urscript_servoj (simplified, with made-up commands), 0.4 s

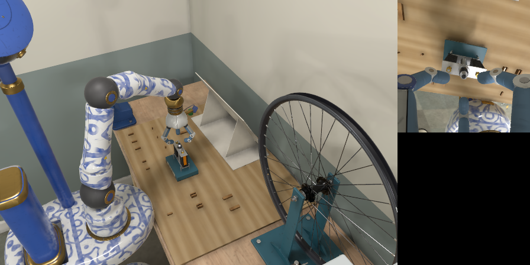R joints -36 15 -9 109 2 57 135, 423 193 180, 0 0 -100, -32 -95 0, 50, tips 0 -33 133, 29 16 134, -28 17 133. Torso joints 582. Base. Camera 87 -810 1140, 29 69 -66, 90 -43 -4
servoj([-0.6257, 0.2590, -0.1565, 1.8946, 0.0435, 0.9916, 2.3509])
rq_move(165)
set_thumb([0.000, -0.033, 0.133])
set_index([0.029, 0.016, 0.134])
set_middle([-0.028, 0.017, 0.133])
set_torso([0.582])
set_base([0.000, 0.000, 0.0000])

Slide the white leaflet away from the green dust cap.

servoj([-0.6276, 0.2623, -0.1558, 1.8896, 0.0424, 0.9953, 2.3542])
rq_move(166)
set_middle([-0.029, 0.017, 0.133])
set_base([0.000, 0.003, -0.0001])
